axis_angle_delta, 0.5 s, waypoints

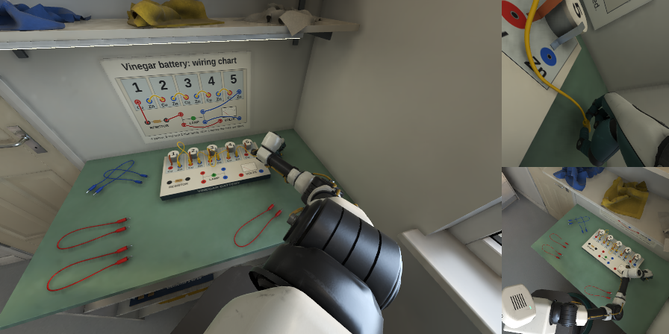R 361 -709 867, -34 -34 -88, 70 -72 0, 1, tips 18 34 106, 19 57 108, 6 44 64, -10 41 58, -21 40 52. Base. Head -50 45. Camera 52 -69 1483, 44 -54 -72, -77 -64 1

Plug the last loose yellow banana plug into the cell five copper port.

position: 3.1 2.5 10.0; rotation: 0.16 -0.75 -0.65 28.3; gripper: 0.0; thumb: 0.0 0.8 -0.3; index: 0.1 -0.9 -0.5; middle: 0.0 0.1 -0.2; ring: 0.0 0.2 -0.2; little: 0.0 0.2 -0.1
base: 0.0 0.0 0.0
